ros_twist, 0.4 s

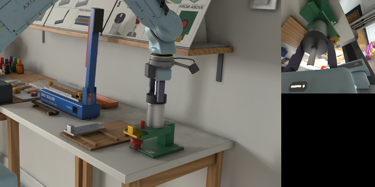R 622 -65 168, 1 1 -100, -41 -91 -1, 58. Base. Camera -140 -811 425, 66 72 -23, 74 -67 5

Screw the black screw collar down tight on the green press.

twist: {linear: {x: -0.002, y: 0.003, z: 0.002}, angular: {x: -0.01, y: 0.00, z: -0.10}}
gripper: {position: 0.051}
cmd_vel: {linear: {x: 0.000, y: 0.000}, angular: {z: 0.000}}
